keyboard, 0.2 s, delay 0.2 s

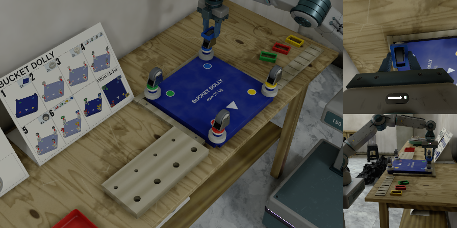R 159 1059 1448, 0 100 0, 73 0 -69, 40. Base. Camera 1200, 1 72 69, 100 -1 0

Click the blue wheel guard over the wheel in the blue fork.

> f2 x14
